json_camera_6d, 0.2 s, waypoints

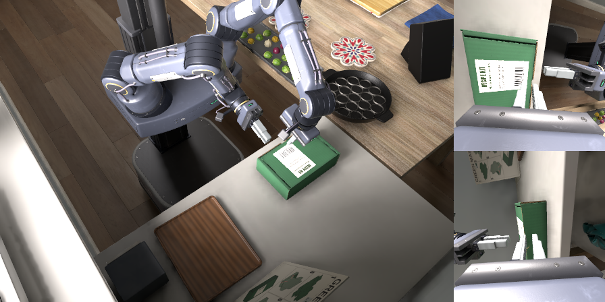R 128 -42 1214, 57 79 -23, -16 38 91, 12. L 190 -39 1144, -17 36 92, -58 -79 20, 12. Base. Camera 1034, -1 -58 -82
{"right": {"position": [0.128, -0.042, 1.214], "rotation": [-0.808, 0.481, -0.339, -0.156, 0.380, 0.912], "gripper": 0.012}, "left": {"position": [0.190, -0.039, 1.144], "rotation": [-0.795, 0.502, -0.342, -0.584, -0.786, 0.202], "gripper": 0.012}, "base": [0.000, 0.000, 0.000]}

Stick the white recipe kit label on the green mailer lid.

{"right": {"position": [0.067, -0.016, 1.147], "rotation": [-0.811, 0.477, -0.339, -0.150, 0.390, 0.908], "gripper": 0.071}, "left": {"position": [0.269, -0.104, 1.140], "rotation": [-0.794, 0.503, -0.340, -0.599, -0.742, 0.301], "gripper": 0.075}, "base": [0.000, 0.000, 0.000]}
